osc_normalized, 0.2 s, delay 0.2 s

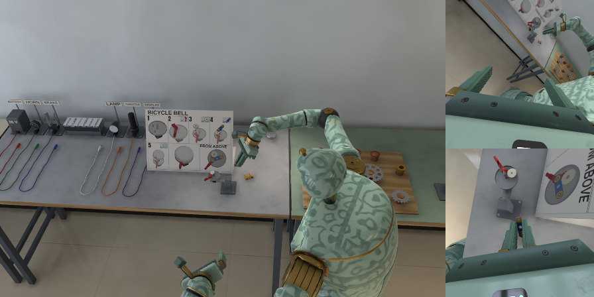R 567 -301 111, 34 33 -88, 71 -71 1, 11. L 361 323 311, 37 -72 -59, -64 -66 40, 110. Base. Camera -73 882 1433, 38 -63 -67, -88 -48 -5

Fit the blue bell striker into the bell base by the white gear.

[0.102, 0.153, 0.002, 0.017, 0.008, -0.022, 1.00, 0.000, 0.000, 0.000, 0.000, 0.000, 0.000, -1.00, 0.000, 0.000, 0.000]
